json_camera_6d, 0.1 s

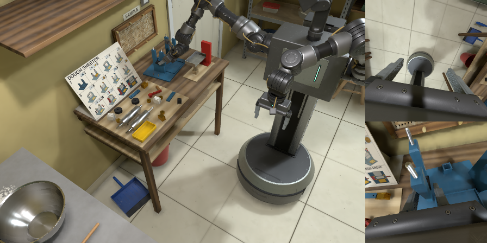R -136 -398 1894, -63 23 74, 46 -67 59, 37. L 364 -4 1189, 5 68 73, -83 -38 41, 110. Base. Camera 1213, -5 -68 -73
{"right": {"position": [-0.136, -0.398, 1.894], "rotation": [-0.632, -0.708, -0.316, 0.455, -0.669, 0.588], "gripper": 0.037}, "left": {"position": [0.364, -0.004, 1.189], "rotation": [-0.561, 0.625, -0.542, -0.826, -0.383, 0.414], "gripper": 0.110}, "base": [0.000, 0.000, 0.000]}

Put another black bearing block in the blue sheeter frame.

{"right": {"position": [-0.103, -0.408, 1.855], "rotation": [-0.632, -0.708, -0.316, 0.455, -0.668, 0.588], "gripper": 0.037}, "left": {"position": [0.365, -0.004, 1.189], "rotation": [-0.561, 0.625, -0.543, -0.826, -0.384, 0.413], "gripper": 0.110}, "base": [0.000, 0.000, 0.000]}
